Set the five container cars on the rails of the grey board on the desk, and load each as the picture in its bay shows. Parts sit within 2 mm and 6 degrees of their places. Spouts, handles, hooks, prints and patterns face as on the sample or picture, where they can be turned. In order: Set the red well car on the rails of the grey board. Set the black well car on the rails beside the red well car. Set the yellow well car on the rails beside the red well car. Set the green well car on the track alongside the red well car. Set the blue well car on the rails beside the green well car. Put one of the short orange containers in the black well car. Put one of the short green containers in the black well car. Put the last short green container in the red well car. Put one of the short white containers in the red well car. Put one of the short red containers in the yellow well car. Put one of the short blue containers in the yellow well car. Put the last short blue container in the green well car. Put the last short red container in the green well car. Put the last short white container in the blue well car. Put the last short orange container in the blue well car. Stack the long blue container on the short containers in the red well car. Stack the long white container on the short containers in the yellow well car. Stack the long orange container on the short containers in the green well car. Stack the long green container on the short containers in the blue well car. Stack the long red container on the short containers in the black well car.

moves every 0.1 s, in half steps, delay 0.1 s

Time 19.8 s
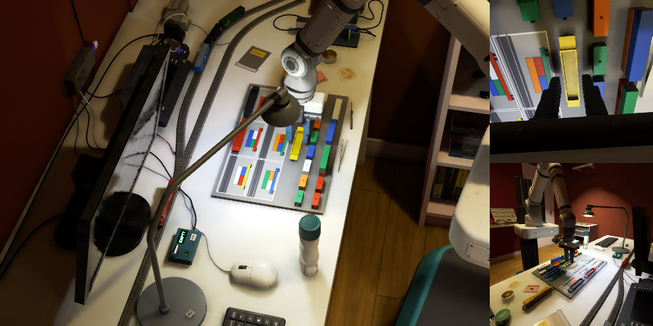C548 R517849577497599490597501478025e562712560

R500516500
hold
R500502500
hold
R502500501500500500497
R502500501500500500497
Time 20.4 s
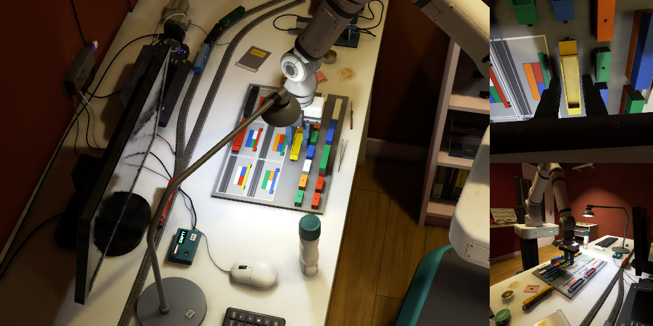C548 R517852577497599490597501478025e561714560

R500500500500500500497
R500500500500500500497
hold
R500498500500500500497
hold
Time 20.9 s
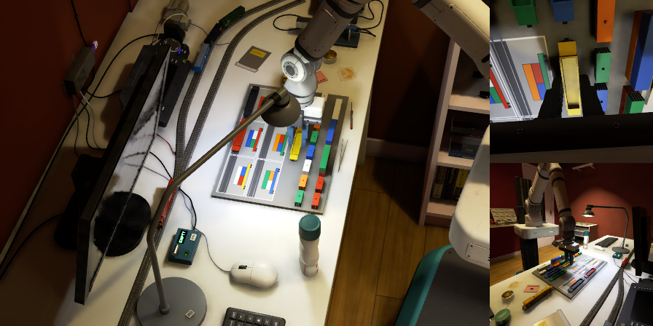C548 R517852577497599490597501478019e561714560

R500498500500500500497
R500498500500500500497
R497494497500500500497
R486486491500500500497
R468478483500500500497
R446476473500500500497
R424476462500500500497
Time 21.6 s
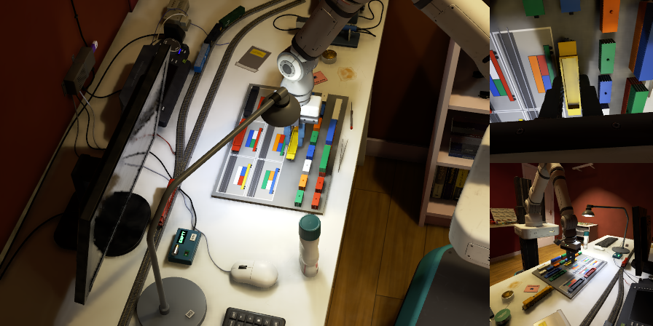C548 R514850576497599490597501478018e561713558

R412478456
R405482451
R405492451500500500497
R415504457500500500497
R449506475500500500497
